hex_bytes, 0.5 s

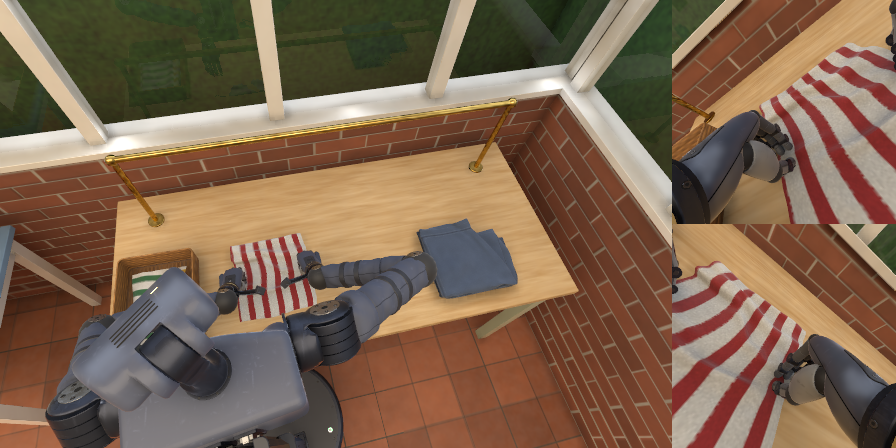R -77 1257 525, -8 100 3, -30 -6 95, 6, tips 15 33 125, 21 51 126, 4 57 125, -13 57 122, -28 59 109. L -283 1257 467, 6 100 8, 21 7 -98, 10, tips 15 -32 124, 21 -57 125, 4 -57 125, -12 -59 121, -28 -58 109. Base. Camera 1273, 3 87 50, 100 -3 0

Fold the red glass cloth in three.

80084280878180E7F5FFF7FB85C8018017F07FC7FF79E8047FF79E8028037A28018027B480286D7FD80DFFF8037A980380186A7F87FF8668068008638027FD85C801800800800
